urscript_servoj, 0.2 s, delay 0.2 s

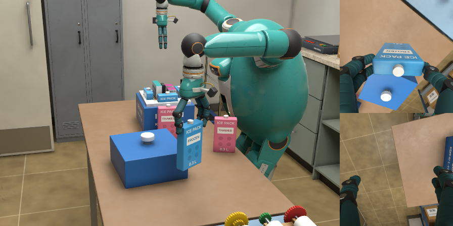R joints 87 102 -58 111 110 -99 -56, 371 -400 1096, 0 0 -100, 0 100 0, 126, tips 0 -75 146, 12 74 147, -12 74 147. L joints 83 106 -74 78 -74 90 32, 389 609 1045, 1 1 -100, 78 62 1, 79, tips 0 51 145, 12 -45 147, -12 -45 147. Torso joints 472. Base. Camera 597 1744 1504, -12 -93 -34, -99 12 1
servoj([1.5214, 1.7836, -1.0176, 1.9443, 1.9278, -1.7216, -0.9839]) # right
rq_move(0) # right
set_thumb([0.000, -0.075, 0.146]) # right
set_index([0.012, 0.074, 0.147]) # right
set_middle([-0.012, 0.074, 0.147]) # right
servoj([1.4436, 1.8420, -1.2888, 1.3699, -1.2868, 1.5648, 0.5530]) # left
rq_move(96) # left
set_thumb([0.000, 0.051, 0.145]) # left
set_index([0.012, -0.045, 0.147]) # left
set_middle([-0.012, -0.045, 0.147]) # left
set_torso([0.472])
set_base([0.000, 0.000, 0.0000])

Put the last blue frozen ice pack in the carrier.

servoj([1.5205, 1.7844, -1.0179, 1.9443, 1.9278, -1.7205, -0.9850]) # right
servoj([1.4919, 1.8430, -1.1935, 1.6739, -1.2783, 1.6252, 0.8034]) # left
rq_move(126) # left
set_thumb([0.000, 0.019, 0.141]) # left
set_index([0.012, -0.017, 0.143]) # left
set_middle([-0.012, -0.019, 0.143]) # left
set_base([0.000, 0.000, -0.0001])
